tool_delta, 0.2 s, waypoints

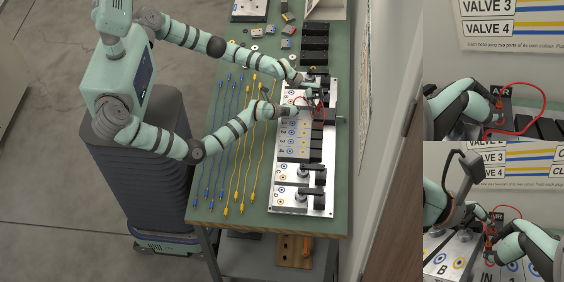R 121 1523 1238, 23 71 67, 94 0 -33, 3, tips 12 28 104, 13 50 106, 6 37 56. L 218 1525 1242, 23 71 -67, -95 0 -32, 4, tips 11 -27 105, 13 -48 106, 5 -38 53. Base. Camera 1615, -11 80 59, 99 13 0

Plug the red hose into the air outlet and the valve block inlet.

R496500503500500500497t501506498i501494498m500500499 L500500502500500501496t503487496i502512496m500500500 B501501500
